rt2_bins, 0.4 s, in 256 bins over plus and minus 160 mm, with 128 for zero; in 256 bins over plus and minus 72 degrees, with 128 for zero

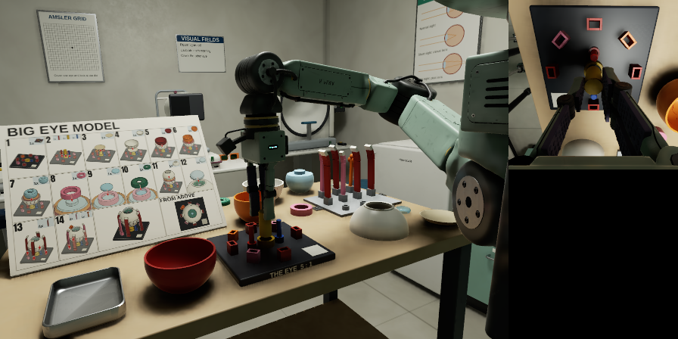R 497 250 90, 0 0 -100, 98 17 0, 22. Base. Camera -59 412 282, 95 -25 -20, -26 -96 -4

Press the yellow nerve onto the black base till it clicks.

0 128 128 116 128 127 128 228 128 128 128
